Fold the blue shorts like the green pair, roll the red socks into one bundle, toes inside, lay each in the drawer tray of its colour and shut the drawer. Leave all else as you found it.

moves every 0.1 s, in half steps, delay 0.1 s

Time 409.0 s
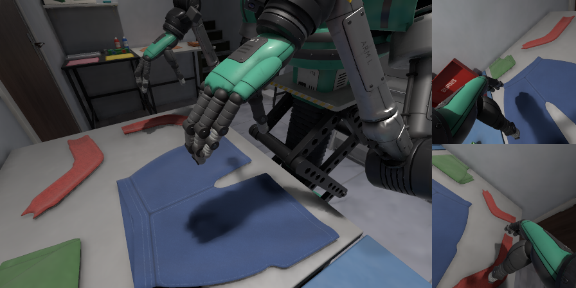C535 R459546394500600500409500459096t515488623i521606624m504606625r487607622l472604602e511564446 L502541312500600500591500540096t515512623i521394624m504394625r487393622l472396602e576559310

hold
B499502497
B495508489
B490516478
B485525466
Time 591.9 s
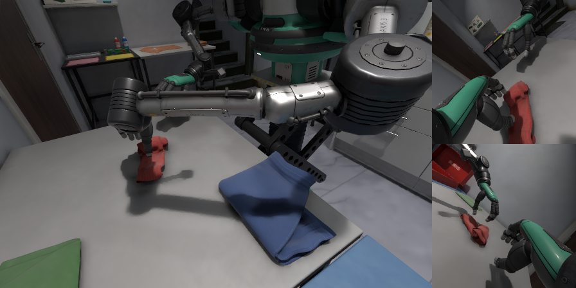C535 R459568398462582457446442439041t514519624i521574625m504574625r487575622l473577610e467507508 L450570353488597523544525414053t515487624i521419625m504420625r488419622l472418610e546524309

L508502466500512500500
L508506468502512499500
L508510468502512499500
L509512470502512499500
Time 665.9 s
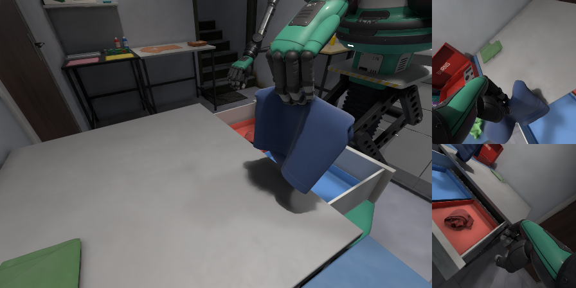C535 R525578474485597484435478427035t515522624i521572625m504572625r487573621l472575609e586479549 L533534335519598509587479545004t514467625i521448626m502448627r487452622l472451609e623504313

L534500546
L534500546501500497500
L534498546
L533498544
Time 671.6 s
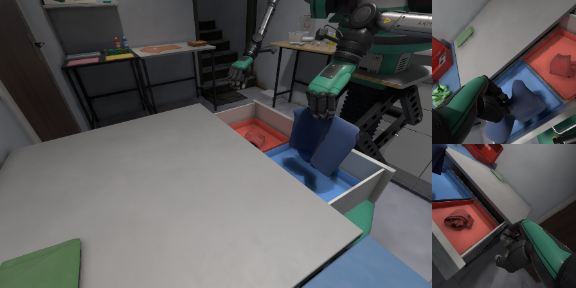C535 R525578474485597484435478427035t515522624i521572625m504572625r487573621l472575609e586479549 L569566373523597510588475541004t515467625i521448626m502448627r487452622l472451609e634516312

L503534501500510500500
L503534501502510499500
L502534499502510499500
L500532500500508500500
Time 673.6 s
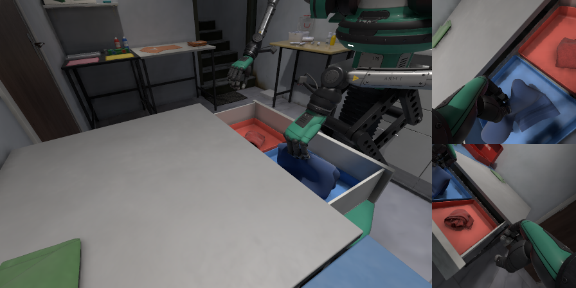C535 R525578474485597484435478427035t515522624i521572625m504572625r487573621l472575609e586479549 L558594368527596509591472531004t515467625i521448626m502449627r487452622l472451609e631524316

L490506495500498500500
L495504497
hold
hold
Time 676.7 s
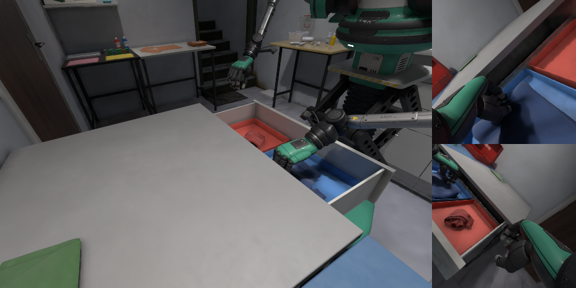C535 R525578474485597484435478427035t515522624i521572625m504572625r487573621l472575609e586479549 L542610362474596493593527524003t516466625i521447626m502448627r487452622l472451609e637536320

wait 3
L499500498499500503500
L497502499499498504500
L495506497500498506500
L493508498498498507500
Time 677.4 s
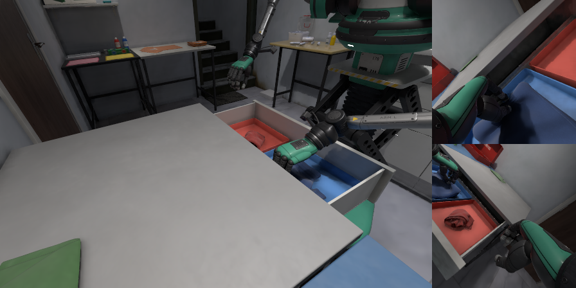C535 R525578474485597484435478427035t515522624i521572625m504572625r487573621l472575609e586479549 L542611362472596492593529524003t516466625i521447626m502448627r487452622l472451609e638537320

L491510499497498509500
L491510499497498509500
L491512497499498509500
L491510497498498507500
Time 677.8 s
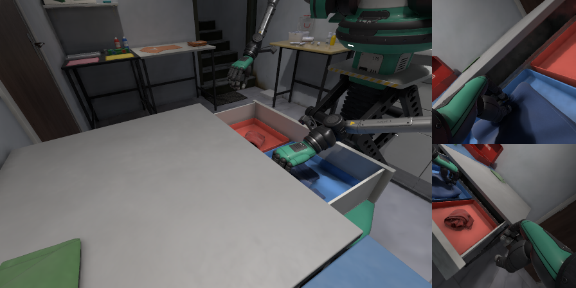C535 R525578474485597484435478427035t515522624i521572625m504572625r487573621l472575609e586479549 L540613361467594490590535525003t516466625i521447626m502448627r487452622l472451609e637539322

L491512497498496507500
L491512499498494507500
L493510498498496507500
L495506497497498505500
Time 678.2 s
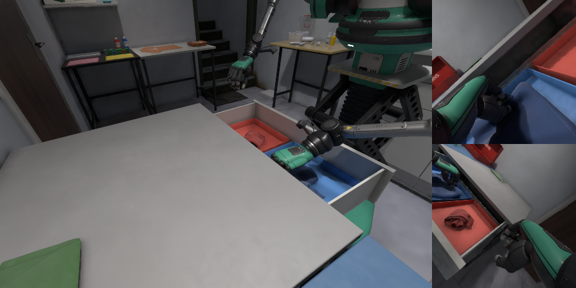C535 R525578474485597484435478427035t515522624i521572625m504572625r487573621l472575609e586479549 L538615360463592489588538527003t516466625i521447626m502448627r487452622l472451609e637542324

hold
hold
L500502500
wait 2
Lt504465484
Lt502473489i498516493m503507495r500496500l499496500
Lt500491497i500500498m501495498r499486501l499489501
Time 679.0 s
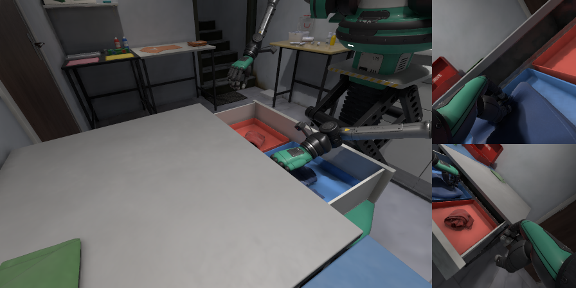C535 R525578474485597484435478427035t515522624i521572625m504572625r487573621l472575609e586479549 L537615360461591487587541527003t516465625i521447626m502448627r487452622l472451609e637543325

Lt500506500i501491500m501487499r500484500l500482500
Lt500510500i502491498m501488499r501489499l500487500
Lt500512500i501487498m501489499r501492499l501494499
Lt500510500i501492499m501495499l501495499
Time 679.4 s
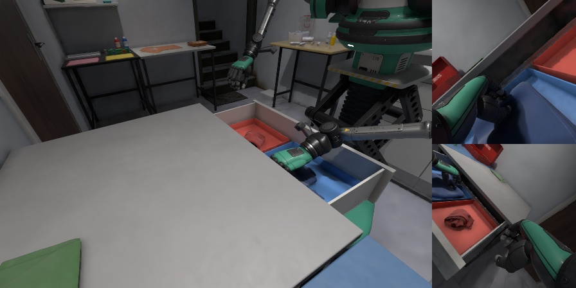C535 R525578474485597484435478427035t515522624i521572625m504572625r487573621l472575609e586479549 L537616360461591487587541527019t515470624i521438625m504435625r488436622l472434610e637543325

Li500497501m500499500
Lt500506501
Lt500498500i500499500m500499500r500502500l500502500
L502498499t501490499i500502499m500501500r500503500
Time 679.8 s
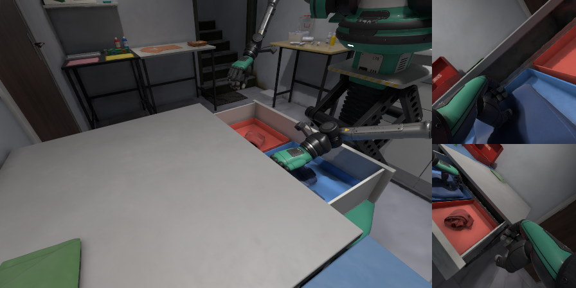C535 R525578474485597484435478427035t515522624i521572625m504572625r487573621l472575609e586479549 L537615360461591487587541527027t515474624i521432626m504432625r488433622l473431609e637543325

L503496501t501486497i500504498m500503499
L502494499i500504499m500503499
L500494500t500496500r500501500l500501500
L500494500t499503501i500499500r500501500l500502500
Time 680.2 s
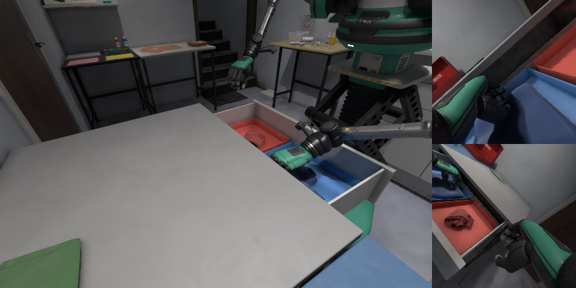C535 R525578474485597484435478427035t515522624i521572625m504572625r487573621l472575609e586479549 L537615360461591487587541527012t516461621i521435624m504434624r488436622l473433609e637542325

L501494502t499504502i500499501m500500501r500502500
L503494501t499504501l500502500
Lt499510502i500498501m500498501r500496500l500495500
Lt500509501
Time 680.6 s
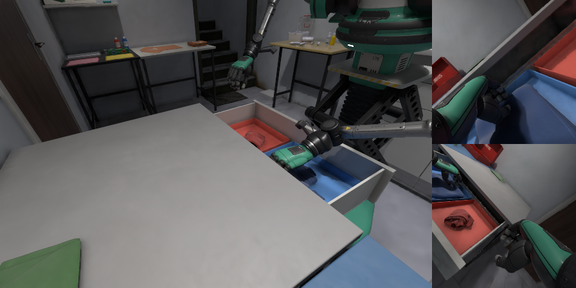C535 R525578474485597484435478427035t515522624i521572625m504572625r487573621l472575609e586479549 L538614360461591487587541527017t515466623i521434625m504434625r488437622l473435609e637542324

Li500499500
hold
L500498500
hold
L503494501
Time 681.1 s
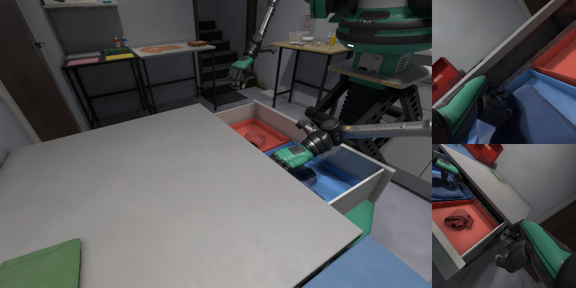C535 R525578474485597484435478427035t515522624i521572625m504572625r487573621l472575609e586479549 L538614360461591487587541527026t515473624i521433625m504433625r488433622l473430609e637542324

L505490503500498500500
L508484504e499490492
L509478503500498500500
L514472504501498497500
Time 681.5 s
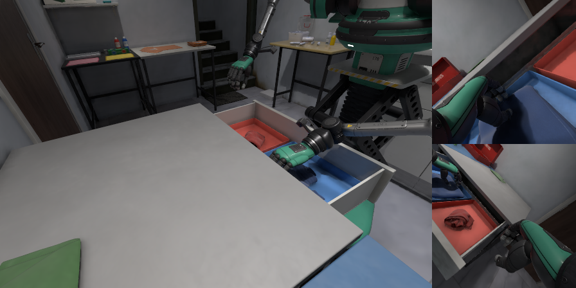C535 R525578474485597484435478427035t515522624i521572625m504572625r487573621l472575609e586479549 L539611361461591487587541528026t515474624i521433625m504433625r488433622l473430609e637540323

L518470505503496495500
L520466504504496492500
L521466501503496491500
L523468501503496489500
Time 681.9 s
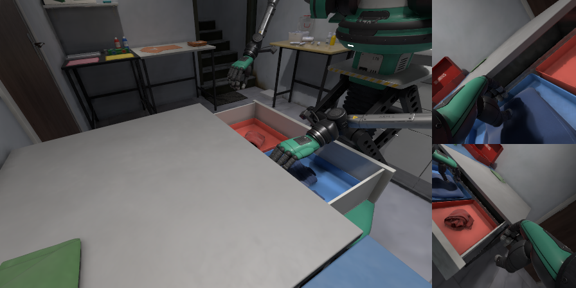C535 R525578474485597484435478427035t515522624i521572625m504572625r487573621l472575609e586479549 L542606362464593488588538530026t515474624i521433625m504433625r488433622l473430609e639538321

L521470500505496488500
L519472500505496488500
L519474500506496485500
L519476500506496485500
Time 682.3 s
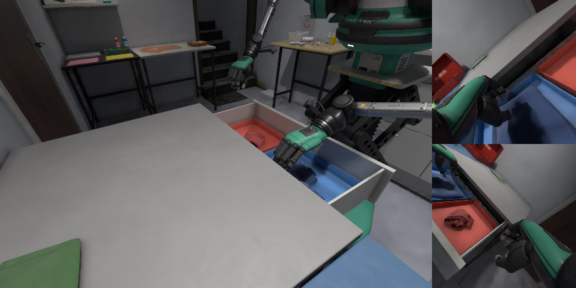C535 R525578474485597484435478427035t515522624i521572625m504572625r487573621l472575609e586479549 L547600362473596490590529534026t515474624i521433625m504433625r488433622l473430609e641534318

L516476499506498485500
L516480499504498486500
L515484501505498488500
L511490501503498491500
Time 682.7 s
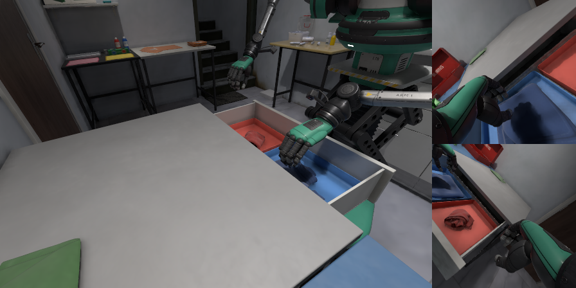C535 R525578474485597484435478427035t515522624i521572625m504572625r487573621l472575609e586479549 L551595362483598493591518537026t515474624i521433625m504433625r488433622l473430609e642531316

L506492498502498493500
hold
hold
hold
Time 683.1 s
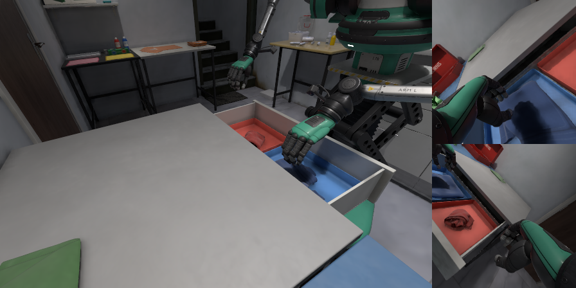C535 R525578474485597484435478427035t515522624i521572625m504572625r487573621l472575609e586479549 L553594362487599494591514538026t515474624i521433625m504433625r488433622l473430609e642530316

L500498506502502499500t500505500i500495500m500495500r500495500l500495500
L498496513502506499500t500511500i500490500m500490500r500489500l500490500e491494499
L495494523499510498500t500515500i500485500m500485500r500488500l500487500
L493494530499512498500t500517500i500483500m500484500r500486500l500485500
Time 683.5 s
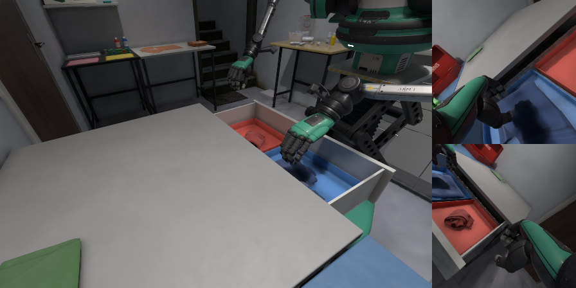C535 R525578474485597484435478427035t515522624i521572625m504572625r487573621l472575609e586479549 L552594364487599495592514536041t515481624i521425625m504425625r488425622l473422609e641530316

L491494537499516498500t500518500i500483500m500483500r500484500l500485498
L490492541502518499500t500517500i500486500m500483499r500481500l500486496
L489492544502518499500t500512500i500491500m500488500r500486500l500491496
L490494545500518500500i500494500
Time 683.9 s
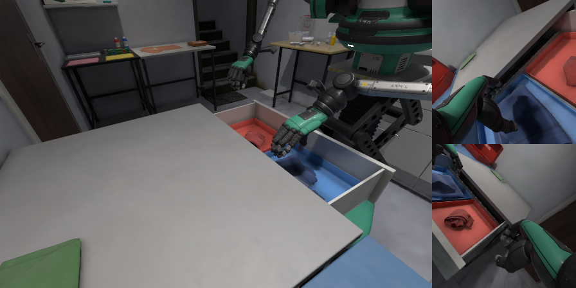C535 R525578474485597484435478427035t515522624i521572625m504572625r487573621l472575609e586479549 L550592372488599497596512524088t515505624i521403625m504402625r488401622l473403606e637531317

L489496544499518498500m500498500
L489496544501518497500i500498500
L486498542501518497500
L487498544500518500500e472500511
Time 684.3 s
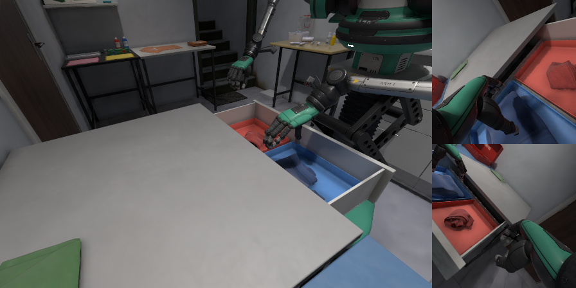C535 R525578474485597484435478427035t515522624i521572625m504572625r487573621l472575609e586479549 L548592381489599498599511511092t515507624i521399625m504400625r488399622l473402606e632533320

L486498542500518500500
L485498543502520499500
L485500543501520497500
L483500544499518498500
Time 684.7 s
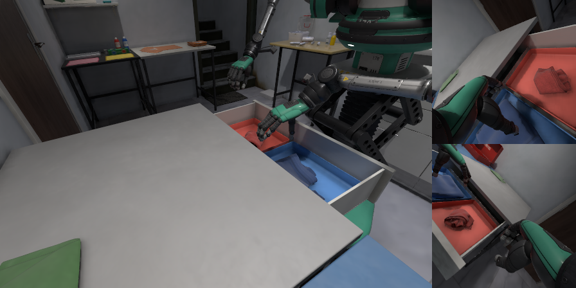C535 R525578474485597484435478427035t515522624i521572625m504572625r487573621l472575609e586479549 L545592390490599500599510498093t515507624i521399625m504400625r488399622l473402606e626533322

L481502546500518500500
L479504547500518500500
L480504549500518500500
L480506549500518500500
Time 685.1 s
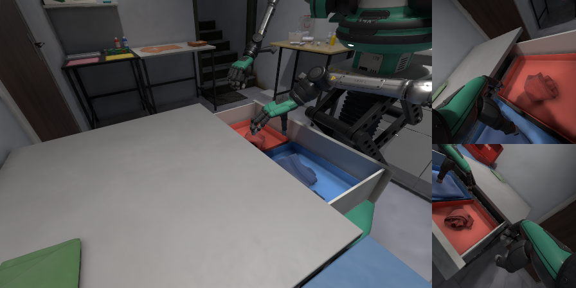C535 R525578474485597484435478427035t515522624i521572625m504572625r487573621l472575609e586479549 L541593400491600501598509485093t515507624i521399625m504400625r488399622l473402606e620535327

L480508549500518500500e464502524
L480510549502518499500e464500524
L479510547502518499500
L481512544500518500500
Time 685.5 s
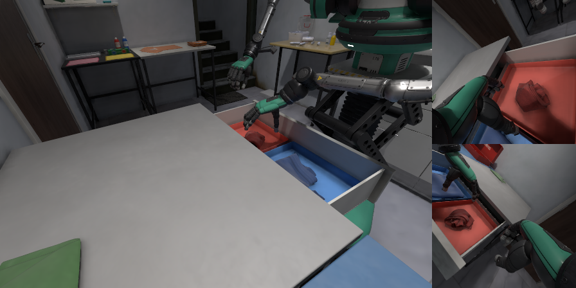C535 R525578474485597484435478427035t515522624i521572625m504572625r487573621l472575609e586479549 L537595409491600502596509473092t515507624i521399625m504400625r488399622l473402606e613535332

L483514539500520500500
L486514536500520500500
L489514531500518500500
L490516526500516500500
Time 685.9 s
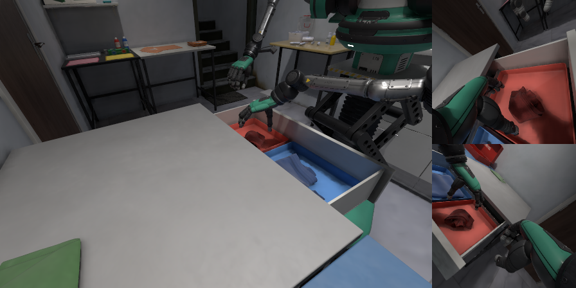C535 R525578474485597484435478427035t515522624i521572625m504572625r487573621l472575609e586479549 L534598417492600503591508460093t515507624i521399625m504400625r488399622l473402606e608535337

L494522521502512499500
L499528515502508499500
L504538513
L504544511500502500500
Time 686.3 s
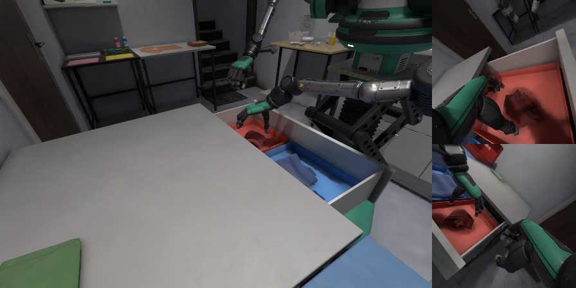C535 R525578474485597484435478427035t515522624i521572625m504572625r487573621l472575609e586479549 L533603421493600504589508454093t515507624i521399625m504400625r488399622l473402606e606537340

L504548507
L503546503e502516514
L502542499e502512512
L501534502
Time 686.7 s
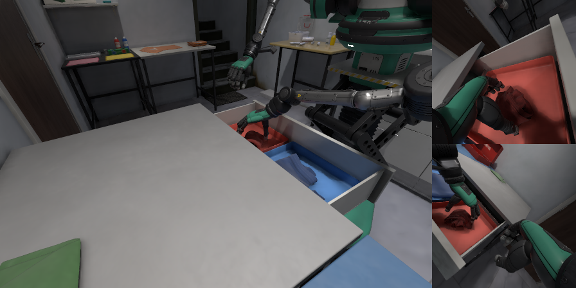C535 R525578474485597484435478427035t515522624i521572625m504572625r487573621l472575609e586479549 L534612421493600504588508454092t515507624i521399625m504400625r488399622l473402606e607540343

L500526500
L500518500
L500510500
hold
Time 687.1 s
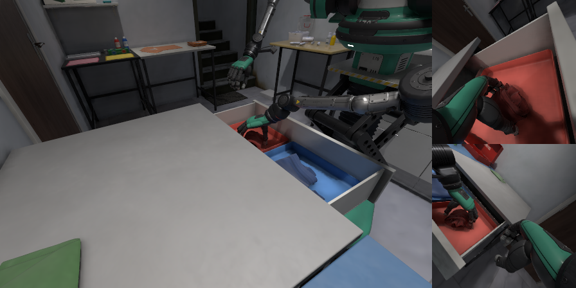C535 R525578474485597484435478427035t515522624i521572625m504572625r487573621l472575609e586479549 L533617422493600504588508454092t515507624i521399625m504400625r488399622l473402606e607542345

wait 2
Lt500495500i500506500m500506500r500504500l500505502
Lt500489500i500511500m500511500r500510500l500510504
L501500497t500489500i500511500m500512500r500511500l500512503
Lt500489500i500511500m500512500r500511500l499512501
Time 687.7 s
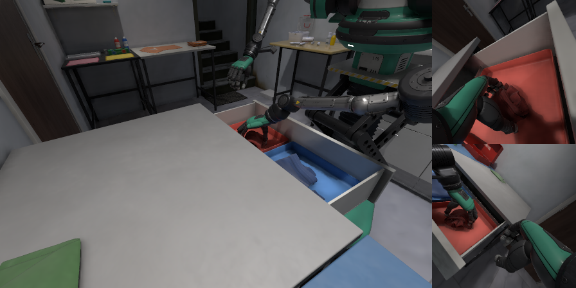C535 R525578474485597484435478427035t515522624i521572625m504572625r487573621l472575609e586479549 L533617422493600504588508454081t515501625i521406626m504406625r488404622l473409608e607543345

L500500500501500502500t500489500i500512500m500512500r500511500
Lt500489500i500511500m500512500r500511500l499505498
L500500500t500490500i500512500m500512500r500512500l500507499
Lt500491500i500512500m500512500r500512500l500511500
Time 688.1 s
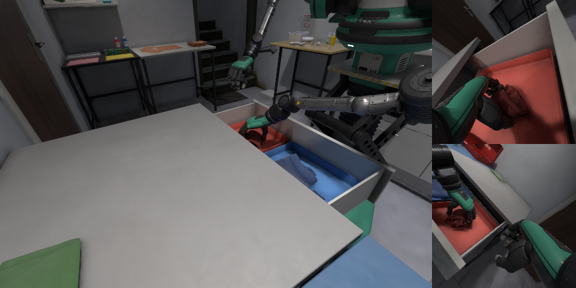C535 R525578474485597484435478427035t515522624i521572625m504572625r487573621l472575609e586479549 L534617422492600504588509454048t515486625i521422626m504423625r488421622l472422609e608543345

Lt500490500i500508500m500507500r500512500l500505500
Lt500490500i500506500m500505500r500506500l500505500
Lt500497499i500503499r500507499l500506500
L502500499t501493498i500507499m500504499r500507499l500508500
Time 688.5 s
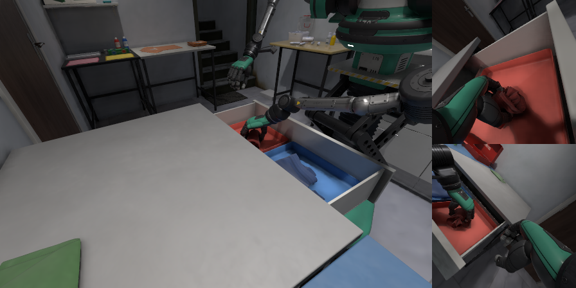C535 R525578474485597484435478427035t515522624i521572625m504572625r487573621l472575609e586479549 L533617422492600504588509454030t515476625i521432626m504432625r488433622l472430609e608543345

Lt501489497i500509498m500506499r500508500l500507500
hold
hold
Lm500502500r500502500l500502500
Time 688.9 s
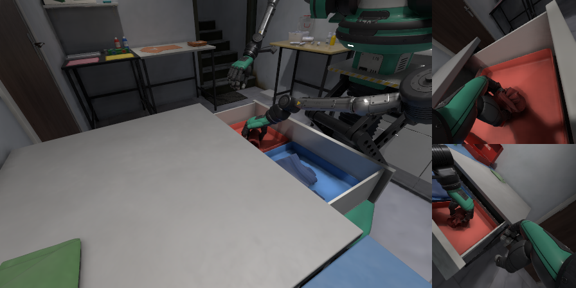C535 R525578474485597484435478427035t515522624i521572625m504572625r487573621l472575609e586479549 L534617421492600504588509454017t515470623i521439625m504438625r488441622l472439609e608543345

L500500500501500502500t500496500
Lt500498500i499503500r500502499
Lt500499500r500502499l500501500
Lm500502500r500503500l500502500
Lt500499500
Li500502500r500502500
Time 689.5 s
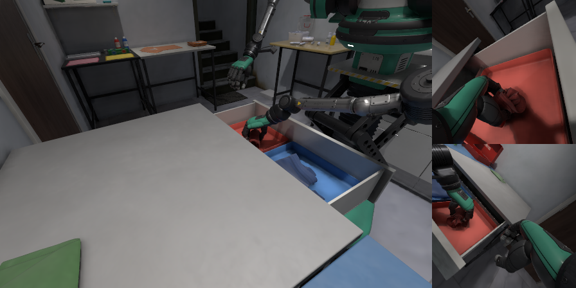C535 R525578474485597484435478427035t515522624i521572625m504572625r487573621l472575609e586479549 L534617421491600504588510454019t515473624i521439625m504439625r487444622l472443609e608543345

Ll500501500
Lr500502499
Ll500501500
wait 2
L502494499499500496500t500498500
L503488501496500493500
L501480504494500489500m500501500
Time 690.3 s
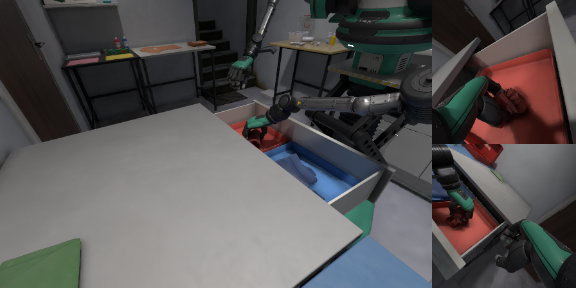C535 R525578474485597484435478427035t515522624i521572625m504572625r487573621l472575609e586479549 L534616421493600503589507454020t515474625i521440626m504440625r487445622l472444609e607542344

L502476506493500485500
L502472506489500480500l500501500
L506474506488500477500i500502500m500501500
L506478506488500477500r500502500
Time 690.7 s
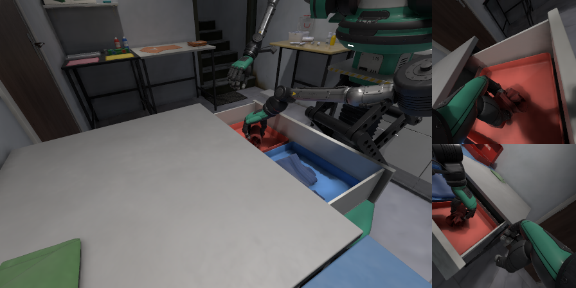C535 R525578474485597484435478427035t515522624i521572625m504572625r487573621l472575609e586479549 L535612422504600498589496454019t515474625i521440626m504440625r487445622l472444609e603539345

L509484508488500477500t500497500
L507488508488500475500t500496499
L509490508488498475500i500502499m500502499l500501500
L509490508488498475500e471480533
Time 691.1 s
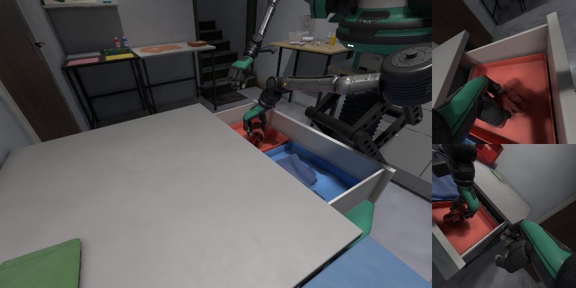C535 R525578474485597484435478427035t515522624i521572625m504572625r487573621l472575609e586479549 L537609423521597490587477456019t515473625i521440626m504440626r487446622l472445609e597535350

L511492507488498477500m500502500r500501500
L511492507488500477500i500502500
L513494508488500477500
L513496508488498475500
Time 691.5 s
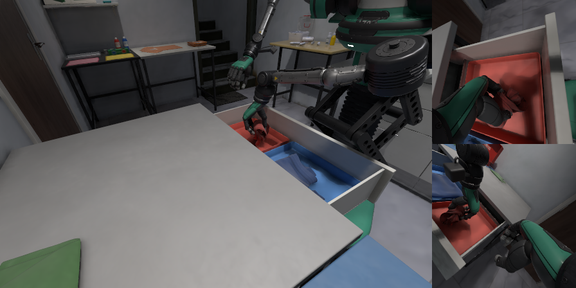C535 R525578474485597484435478427035t515522624i521572625m504572625r487573621l472575609e586479549 L540607424537591482582459459018t515473625i521441626m504441626r487447622l472446609e592532357

L513498508488498477500
L511498507489498478500
L510498505490500482500e495504535
L509498503493500485500e499510530
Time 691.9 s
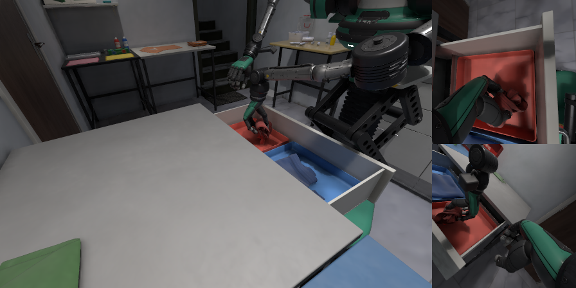C535 R525578474485597484435478427035t515522624i521572625m504572625r487573621l472575609e586479549 L543606426552582475574442465017t515473625i521441626m504442626r487447622l472446609e589531367

L507500502494500489500e502512520
L504500501
L503500501
hold
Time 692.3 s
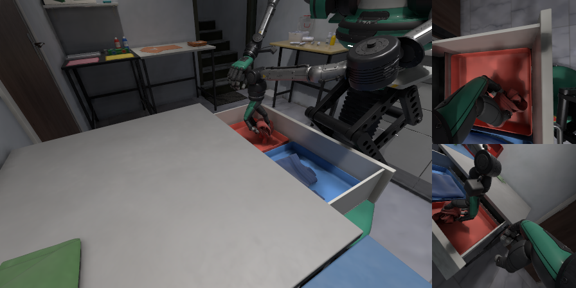C535 R525578474485597484435478427035t515522624i521572625m504572625r487573621l472575609e586479549 L544606426556578473571438466017t515473625i521441626m504442626r487447622l472446609e589533369

hold
L500500500
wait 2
L500502500
L500504500
L500506500
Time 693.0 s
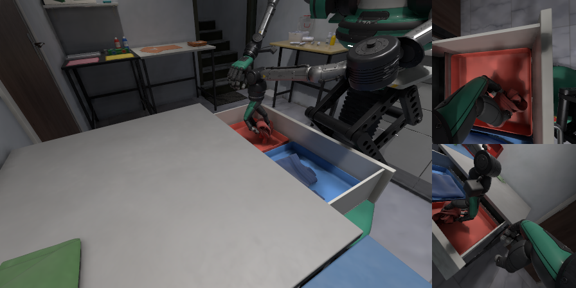C535 R525578474485597484435478427035t515522624i521572625m504572625r487573621l472575609e586479549 L544607426556579473571438466017t515473625i521441626m504442626r487447622l472446609e589533369

L500508500
L498512501
L498514501
L499512503
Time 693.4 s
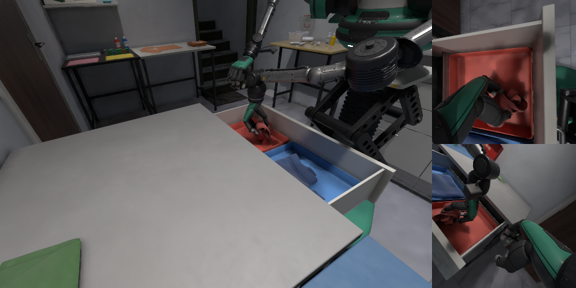C535 R525578474485597484435478427035t515522624i521572625m504572625r487573621l472575609e586479549 L544609426556579473571438466017t515473625i521441626m504442626r487447622l472446609e590533370

L497510503
L495510504
L492510502501500502500
L490508503
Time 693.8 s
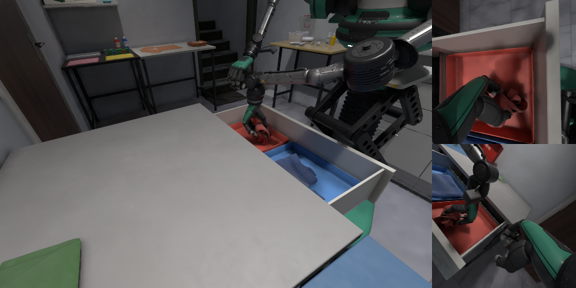C535 R525578474485597484435478427035t515522624i521572625m504572625r487573621l472575609e586479549 L543611427556579473571438466017t515473625i521441626m504442626r487447622l472446609e590534372

L489506506
L487506506501500502500
L487506506
L487506506
